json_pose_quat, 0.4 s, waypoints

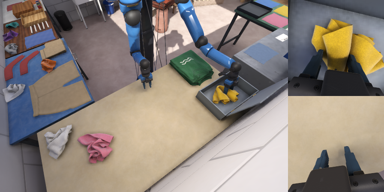R 335 -285 883, 20 -7 -98, -33 -94 0, 41. L 744 249 862, 30 0 -95, 0 -100 0, 62. Base. Camera 894 -619 1792, -46 24 -85, 54 84 -6
{"right": {"position": [0.335, -0.285, 0.883], "rotation": [0.017, 0.981, -0.165, 0.103], "gripper": 0.041}, "left": {"position": [0.744, 0.249, 0.862], "rotation": [0.001, -0.988, -0.001, -0.153], "gripper": 0.062}, "base": [0.000, 0.000, 0.000]}

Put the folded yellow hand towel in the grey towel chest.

{"left": {"position": [0.746, 0.248, 0.847], "rotation": [0.001, -0.988, -0.001, -0.154]}}
